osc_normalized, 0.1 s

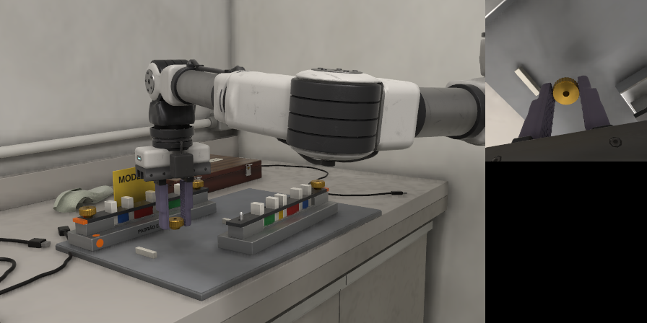R 668 298 64, 1 0 -100, -25 -97 -1, 27. Camera -52 834 317, 71 -68 -18, -69 -72 -2

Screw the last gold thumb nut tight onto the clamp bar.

[-0.031, -0.026, 0.022, 0.004, 0.000, 0.224, 0.67]
